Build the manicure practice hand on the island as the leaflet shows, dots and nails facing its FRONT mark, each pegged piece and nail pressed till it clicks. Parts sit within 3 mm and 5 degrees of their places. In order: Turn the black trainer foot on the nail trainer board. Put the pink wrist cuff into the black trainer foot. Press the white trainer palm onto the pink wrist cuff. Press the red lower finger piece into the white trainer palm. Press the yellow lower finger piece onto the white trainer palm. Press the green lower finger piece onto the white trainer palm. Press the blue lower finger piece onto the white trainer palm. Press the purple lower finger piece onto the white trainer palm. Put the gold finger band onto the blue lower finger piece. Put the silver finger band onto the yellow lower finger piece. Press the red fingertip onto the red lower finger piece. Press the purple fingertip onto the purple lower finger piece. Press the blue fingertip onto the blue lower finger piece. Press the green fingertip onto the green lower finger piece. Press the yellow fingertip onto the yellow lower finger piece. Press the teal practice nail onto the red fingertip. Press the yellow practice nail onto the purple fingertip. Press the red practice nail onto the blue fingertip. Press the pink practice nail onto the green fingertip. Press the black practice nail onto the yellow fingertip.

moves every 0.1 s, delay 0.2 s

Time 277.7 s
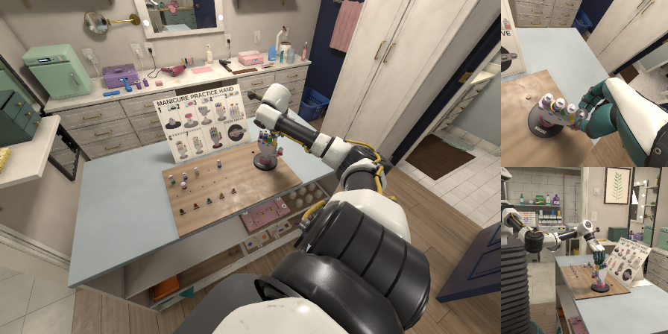C547 R529619408491600498556507583017t515531624i521563625m504563626r487558622l472560610e571584326 E452546

hold
hold
hold
R500499499
hold
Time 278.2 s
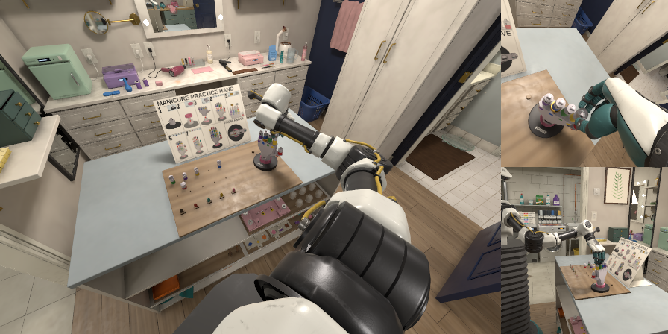C547 R529619408491600498556507583017t515531624i521563625m504563626r487558622l472560610e571584326 E452546

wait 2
R499498498502500494500
R498499497503500489500
hold
R497499498501500496500t500508498i500496499m500496498
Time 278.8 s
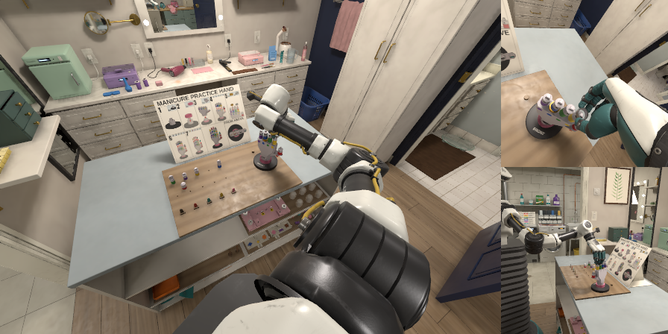C547 R529619408497600500556501583017t515531624i521563625m504563626r487558622l472560610e566591325 E452546

R500498499t500509498
hold
hold
Ri499496499
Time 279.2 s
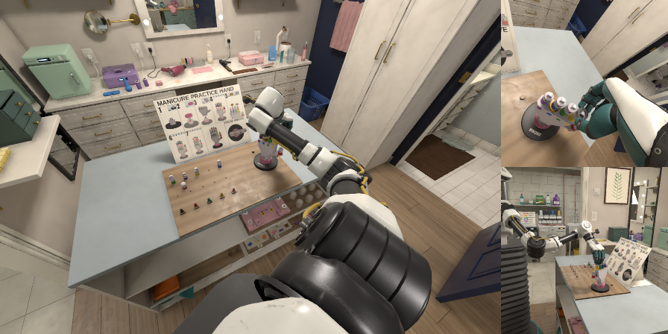C547 R529619408501600501556499583017t515531624i522563625m504563625r487558622l472560610e564594325 E452546

hold
hold
R499498499
R498498499
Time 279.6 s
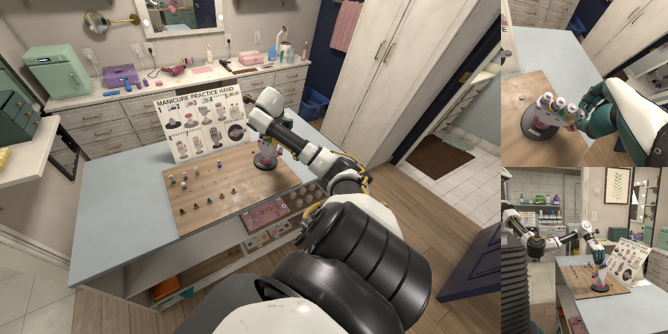C547 R530619408501600501556499583017t515531624i521563625m504563625r487558622l472560610e564594325 E452546

hold
R499499499
R500500499
R500501499
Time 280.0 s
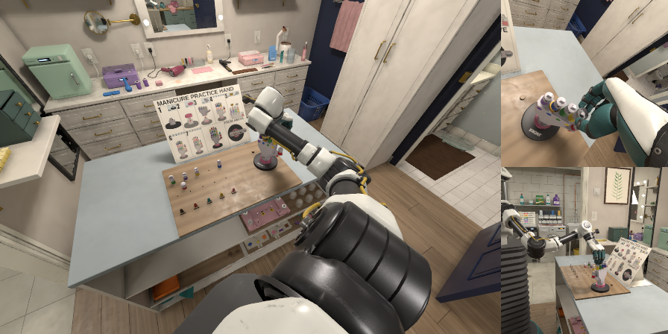C547 R529619408501600501556499583017t515531624i521563625m504563625r487558622l472560610e563594325 E452546

R499502499
R499502499
R499502499t500509498i500495499m500495498
hold
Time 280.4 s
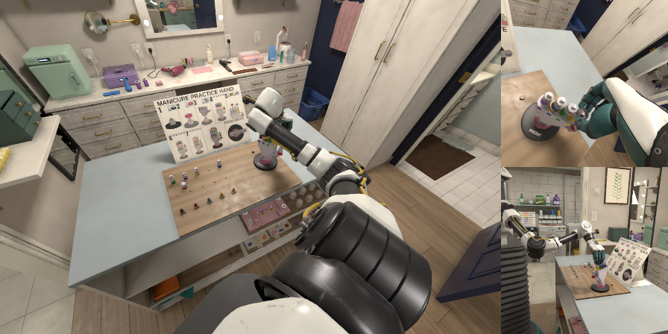C547 R529620408501600501556499583017t515531624i521563625m504563625r487558622l472560610e563595325 E452546

hold
Rm501495498
hold
hold
hold
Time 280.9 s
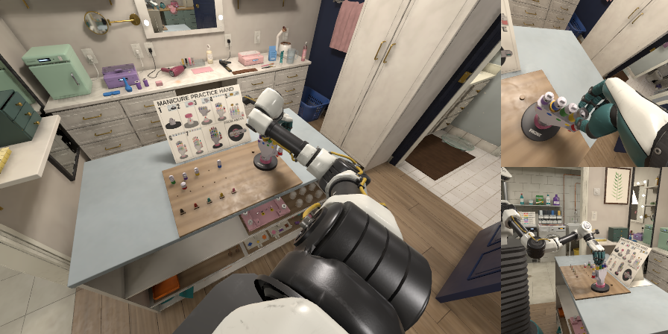C547 R529620408501600501556499583016t515531624i521563625m503563625r487558622l472560610e563595325 E452546

R498500498
hold
hold
hold
hold
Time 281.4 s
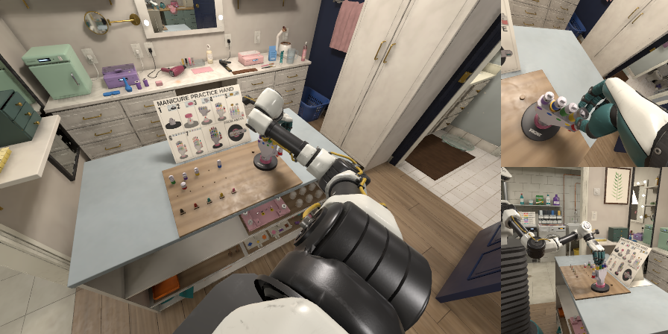C547 R529620408501600501556499583016t515531624i521563625m504563625r487558622l472560610e563595325 E452546

R497500498
hold
hold
hold
hold
